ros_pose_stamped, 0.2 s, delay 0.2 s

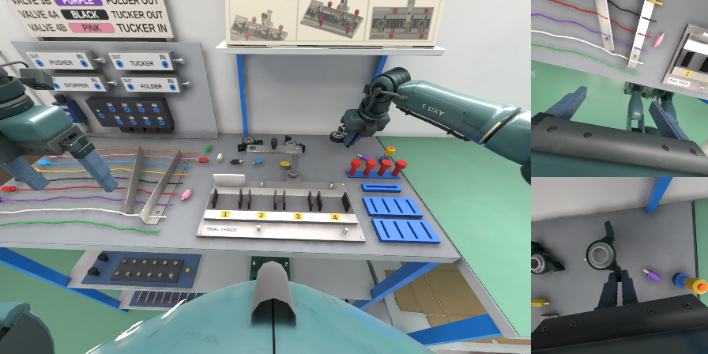R 639 -257 66, 34 4 -94, 12 -99 0, 9. L 316 325 188, 0 0 -100, 0 -100 0, 110. Base. Head 2 44. Camera 112 2 409, 72 2 -70, 3 -100 0
right_pose: {position: {x: 0.6388, y: -0.2570, z: 0.0655}, orientation: {x: -0.983, y: -0.057, z: -0.173, w: 0.008}}
right_gripper: {position: 0.0092}
left_pose: {position: {x: 0.3163, y: 0.3253, z: 0.1878}, orientation: {x: 1.000, y: 0.000, z: -0.002, w: 0.001}}
left_gripper: {position: 0.1100}
base: {forward: 0.0000, left: 0.0000, turn_left: 0.000}
head: {pan: 0.030, tilt: 0.772}

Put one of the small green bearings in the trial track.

right_pose: {position: {x: 0.5536, y: -0.2543, z: 0.1104}, orientation: {x: -0.984, y: -0.042, z: -0.174, w: 0.007}}
right_gripper: {position: 0.0000}
left_pose: {position: {x: 0.3157, y: 0.3253, z: 0.1879}, orientation: {x: 1.000, y: 0.000, z: -0.001, w: 0.001}}
base: {forward: -0.0001, left: 0.0000, turn_left: 0.000}
